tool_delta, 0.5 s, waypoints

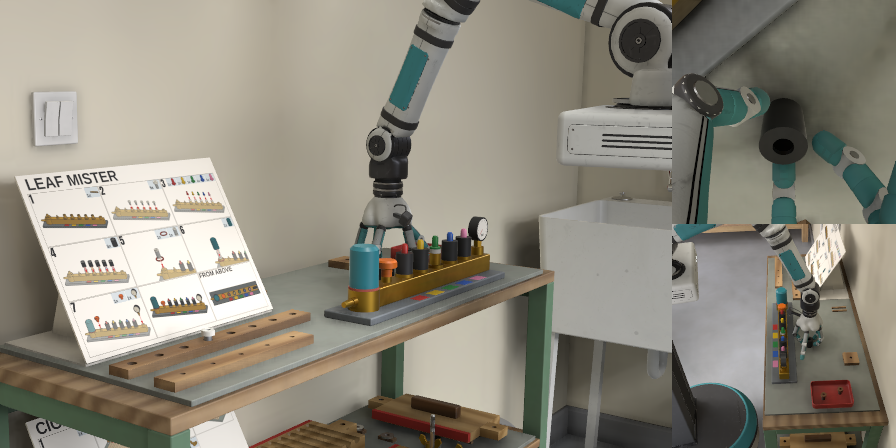R 106 402 1956, 0 100 0, -81 0 59, 43, tips 0 -30 146, 113 -36 129, 17 24 147, -17 24 147, -113 -36 129. Camera 441, 0 16 99, 100 -1 0

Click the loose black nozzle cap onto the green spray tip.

R500500501500500500496t500503500i500500500m498497500r502497500l500500500
